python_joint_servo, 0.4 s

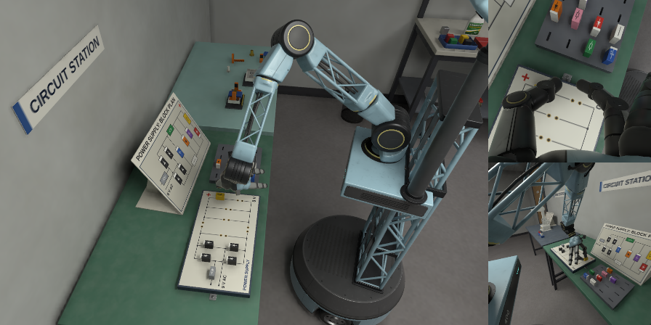R joints -4 51 48 113 106 -74 64, 591 258 81, 25 -49 -84, -86 -51 4, 24, tips 0 -25 176, 30 123 158, 0 22 178, -30 125 157. Torso joints 516. Camera 243 1141 1127, 23 -68 -70, -94 -35 2
arm.servo_j([-0.070, 0.884, 0.833, 1.965, 1.858, -1.283, 1.118])
arm.gripper.move(0.024)
arm.move_thumb(0.000, -0.025, 0.176)
arm.move_index(0.030, 0.123, 0.158)
arm.move_middle(0.000, 0.022, 0.178)
arm.move_ring(-0.030, 0.125, 0.157)
torso.move(0.516)

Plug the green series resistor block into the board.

arm.servo_j([0.037, 0.878, 0.789, 1.962, 1.961, -1.278, 1.227])
arm.move_index(0.030, 0.125, 0.157)
